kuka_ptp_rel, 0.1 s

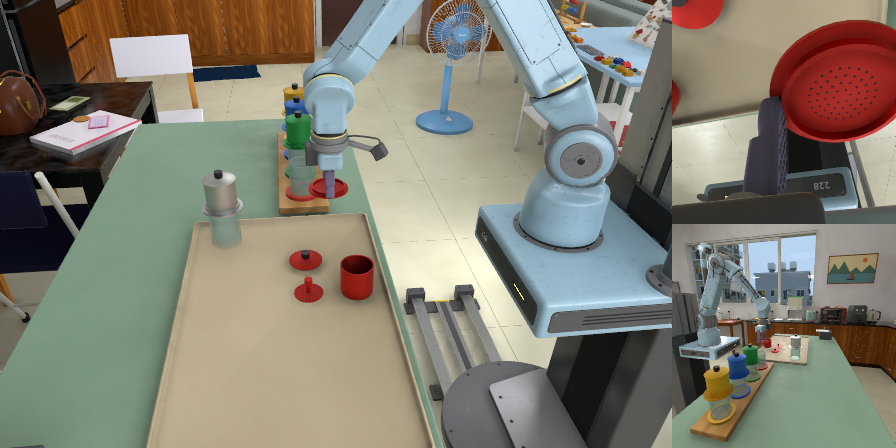R joints 24 29 23 116 -29 45 0, 504 -51 942, 0 0 -100, -2 -100 0, 64. Torso joints 518. Base. Camera 587 825 1428, -9 -84 -54, -99 11 0

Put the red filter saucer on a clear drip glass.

PTP_REL {A1 2.18, A2 0.66, A3 -0.16, A4 -2.44, A5 -0.21, A6 2.05, A7 -3.67}
GRIP(54.0)
